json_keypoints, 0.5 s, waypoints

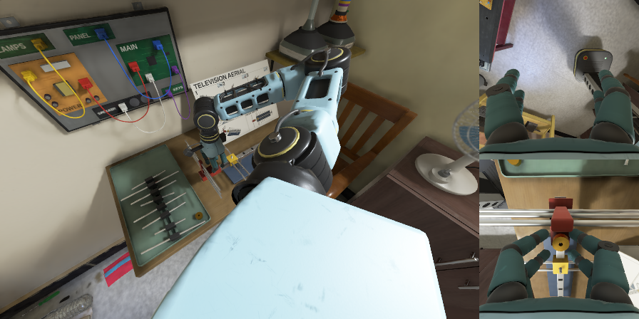R 317 -373 916, 0 1 -100, 86 -51 0, 29, tips 19 -22 131, 19 22 131, -19 22 131, -19 -23 131. L 305 439 1112, 0 0 -100, 0 -100 0, 112, tips 19 66 131, 19 -66 131, -19 -66 131, -19 66 131. Base. Head -66 52. Camera 82 -69 1416, 25 -56 -79, -91 -41 0
{"right": {"points": [316.9, -374.1, 1035.9, 296.2, -361.0, 915.9, 338.0, -385.5, 915.8], "thumb": [18.7, -22.4, 131.2], "index": [18.6, 22.3, 131.4], "middle": [-18.6, 22.0, 131.0], "ring": [-18.6, -22.5, 130.9]}, "left": {"points": [304.9, 439.4, 1231.9, 304.6, 373.5, 1111.9, 304.7, 505.2, 1111.8], "thumb": [18.6, 66.0, 131.1], "index": [18.6, -66.1, 131.0], "middle": [-18.6, -66.1, 131.0], "ring": [-18.6, 66.1, 131.1]}, "base": [0.0, 0.0, 0.000], "head": [-1.153, 0.907]}

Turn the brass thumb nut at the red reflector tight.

{"right": {"points": [289.8, -396.0, 1041.5, 269.1, -383.0, 921.6, 310.5, -407.3, 921.4], "thumb": [18.7, -23.1, 131.0], "index": [18.6, 21.7, 131.1], "middle": [-18.6, 22.1, 130.7], "ring": [-18.6, -22.7, 130.8]}, "left": {"points": [304.7, 440.1, 1231.6, 304.6, 374.2, 1111.7, 304.7, 505.9, 1111.5]}, "base": [-0.1, 0.0, 0.000]}
